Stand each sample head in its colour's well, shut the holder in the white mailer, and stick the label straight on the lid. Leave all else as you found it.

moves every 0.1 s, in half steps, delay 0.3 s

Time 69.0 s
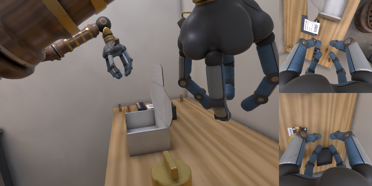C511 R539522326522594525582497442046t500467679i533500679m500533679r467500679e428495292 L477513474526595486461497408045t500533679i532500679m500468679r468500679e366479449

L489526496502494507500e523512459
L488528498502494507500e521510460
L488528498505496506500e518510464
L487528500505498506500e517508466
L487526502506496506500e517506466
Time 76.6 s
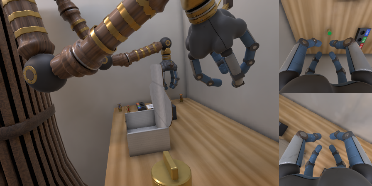C511 R559514361550579536497543410046t500467679i533500679m500533679r467500679e433499366 L546546528500600500437500422045t500533679i532500679m500468679r468500679e446492499

hold
hold
hold
hold
hold
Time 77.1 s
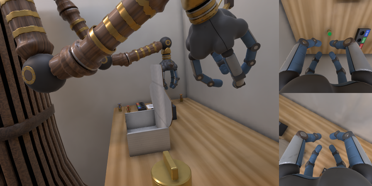C511 R559514360550579536497543410046t500467679i533500679m500533679r467500679e434499366 L546545527500600500437500422045t500533679i532500679m500468679r468500679e447491499

hold
L513506509
L532516521
L553524534
L568532543
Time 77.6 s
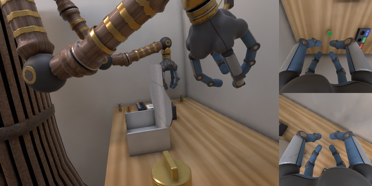C511 R559514360550579536497543410046t500467679i533500679m500533679r467500679e434499366 L547546527500600500437500422045t500533679i532500679m500468679r468500679e447491499

L574534546500498498500
L568532543
L545528530
L523524516
L506514505
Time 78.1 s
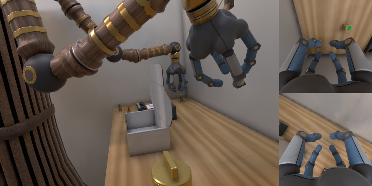C511 R560514360550579536497543410046t500467679i533500679m500533679r467500679e434499366 L562553536499600500438499422045t500533679i532500679m500468679r468500679e463482504

hold
hold
L498498500
hold
hold
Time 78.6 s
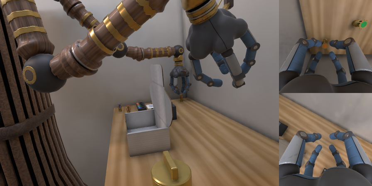C511 R559514360550579536497543410046t500467679i533500679m500533679r467500679e433499366 L569559541500600500438500421045t500533679i532500679m500468679r468500679e470476507

L498498502
L498498502
hold
hold
L498508498t500495500i495500500m500505500r505500500
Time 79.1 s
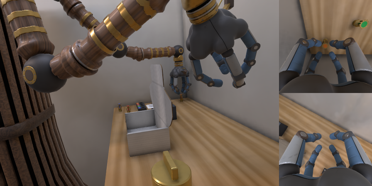C511 R560514360550579536497543410046t500467679i533500679m500533679r467500679e433499366 L569559541500600500438500421045t500533679i532500679m500468679r468500679e470476507

L500518496
L500518496t500495500i495500500m500505500r505500500
L498510498t500495500i495500500m500505500r505500500
L496504500t500495500i495500500m500505500r505500500
Lt500495500i495500500m500505500r505500500
Lt500495500i495500500m500505500r505500500
